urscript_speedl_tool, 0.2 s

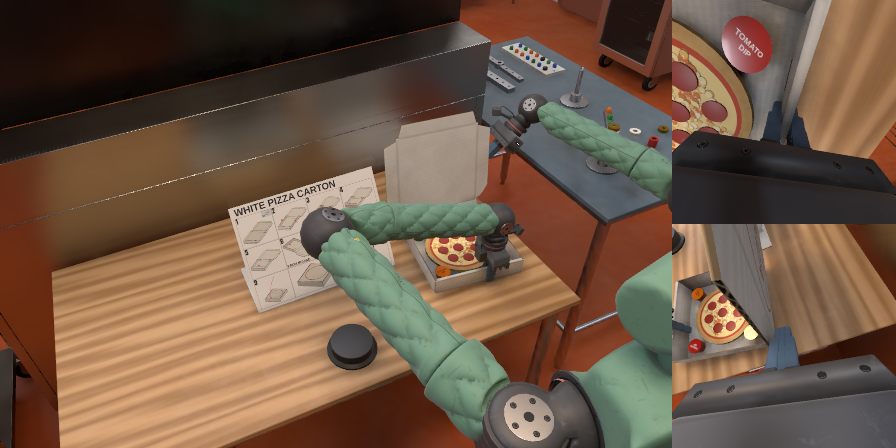R 396 1035 1473, -68 71 -18, -26 0 97, 0. L 359 1187 1119, -1 100 0, 27 0 -96, 9. Base. Camera 2023, -4 65 76, 100 6 0

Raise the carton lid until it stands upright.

speedl(in_tool([-0.001, 0.027, -0.003, 0.00, 0.00, 0.00]), a=5) # right
rq_move(162) # right
speedl(in_tool([-0.001, 0.001, -0.005, 0.00, 0.00, 0.00]), a=5) # left
rq_move(151) # left
set_base([0.000, 0.000, 0.00])
